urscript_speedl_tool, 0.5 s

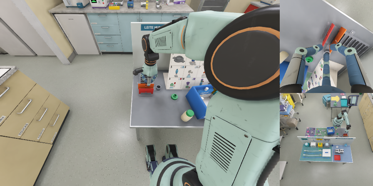R 57 458 410, 2 100 0, 7 0 100, 24, tips 0 -20 146, 17 10 147, -17 10 147. Base. Head -3 55. Camera 593, 0 82 58, 100 0 0

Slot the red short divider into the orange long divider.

speedl(in_tool([0.020, -0.001, 0.032, 0.00, 0.00, -0.12]), a=5)
rq_move(213)
set_thumb([0.000, 0.000, 0.000])
set_index([0.000, 0.000, 0.000])
set_middle([0.000, 0.000, 0.000])
set_base([0.000, 0.000, 0.000])
set_head([0.00, 0.00])
